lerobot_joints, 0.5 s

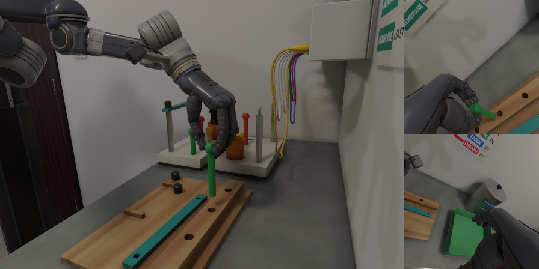R joints -47 78 44 93 -56 -103 -24, 543 -105 338, 0 0 -100, 100 0 0, 96, tips 15 -12 123, 21 106 124, 4 106 125, -13 107 122, -28 104 102. L joints 26 79 -78 57 48 -67 48, 705 205 163, 0 1 -100, -97 -24 0, 17, tips 16 -29 124, 23 -62 126, 6 -60 125, -10 -40 61, -21 -40 55. Torso joints 625. Base. Camera 1027 -134 312, -69 68 -27, 71 71 -4
{"right_j1.pos": -47.4, "right_j2.pos": 78.3, "right_j3.pos": 44.1, "right_j4.pos": 92.9, "right_j5.pos": -55.7, "right_j6.pos": -102.8, "right_j7.pos": -24.3, "right_grip.pos": 100, "right_thumb_x.pos": 14.9, "right_thumb_y.pos": -12.0, "right_thumb_z.pos": 123.1, "right_index_x.pos": 21.1, "right_index_y.pos": 105.6, "right_index_z.pos": 124.2, "right_middle_x.pos": 3.9, "right_middle_y.pos": 106.3, "right_middle_z.pos": 125.3, "right_ring_x.pos": -12.5, "right_ring_y.pos": 106.7, "right_ring_z.pos": 121.6, "right_little_x.pos": -28.1, "right_little_y.pos": 104.4, "right_little_z.pos": 102.2, "left_j1.pos": 25.7, "left_j2.pos": 79.5, "left_j3.pos": -78.3, "left_j4.pos": 57.0, "left_j5.pos": 47.7, "left_j6.pos": -67.4, "left_j7.pos": 48.1, "left_grip.pos": 18, "left_thumb_x.pos": 15.6, "left_thumb_y.pos": -28.6, "left_thumb_z.pos": 124.1, "left_index_x.pos": 23.5, "left_index_y.pos": -61.5, "left_index_z.pos": 125.6, "left_middle_x.pos": 6.1, "left_middle_y.pos": -60.0, "left_middle_z.pos": 125.1, "left_ring_x.pos": -9.8, "left_ring_y.pos": -40.1, "left_ring_z.pos": 60.8, "left_little_x.pos": -21.2, "left_little_y.pos": -39.8, "left_little_z.pos": 55.3, "t1.pos": 624.6, "forward.pos": 0.0, "left.pos": 0.0, "turn_left.pos": 0.0}

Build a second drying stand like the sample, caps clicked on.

{"right_j1.pos": -47.4, "right_j2.pos": 78.4, "right_j3.pos": 44.1, "right_j4.pos": 92.9, "right_j5.pos": -55.7, "right_j6.pos": -102.8, "right_j7.pos": -24.3, "right_grip.pos": 100, "right_thumb_x.pos": 14.9, "right_thumb_y.pos": -12.0, "right_thumb_z.pos": 123.1, "right_index_x.pos": 21.1, "right_index_y.pos": 105.6, "right_index_z.pos": 124.2, "right_middle_x.pos": 3.9, "right_middle_y.pos": 106.3, "right_middle_z.pos": 125.3, "right_ring_x.pos": -12.6, "right_ring_y.pos": 106.7, "right_ring_z.pos": 121.6, "right_little_x.pos": -28.2, "right_little_y.pos": 104.3, "right_little_z.pos": 102.2, "left_j1.pos": 42.8, "left_j2.pos": 82.6, "left_j3.pos": -75.1, "left_j4.pos": 70.3, "left_j5.pos": 52.4, "left_j6.pos": -73.8, "left_j7.pos": 43.5, "left_grip.pos": 2, "left_thumb_x.pos": 15.5, "left_thumb_y.pos": -42.5, "left_thumb_z.pos": 120.3, "left_index_x.pos": 22.5, "left_index_y.pos": -55.5, "left_index_z.pos": 123.6, "left_middle_x.pos": 6.2, "left_middle_y.pos": -52.8, "left_middle_z.pos": 122.3, "left_ring_x.pos": -9.8, "left_ring_y.pos": -41.1, "left_ring_z.pos": 57.0, "left_little_x.pos": -21.4, "left_little_y.pos": -41.1, "left_little_z.pos": 52.0, "t1.pos": 624.3, "forward.pos": 0.1, "left.pos": -0.1, "turn_left.pos": 0.0}
